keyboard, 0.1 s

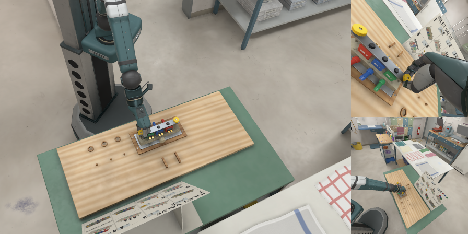R -43 1164 663, -10 99 -9, 46 -4 -89, 16, tips 11 30 123, 22 61 125, 7 62 124. Base. Camera 1264, 7 84 54, 100 -8 0

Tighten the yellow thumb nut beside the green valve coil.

> f1 s1 i1 e5 l4 x16 index 1 1 1 middle -1 -1 -1
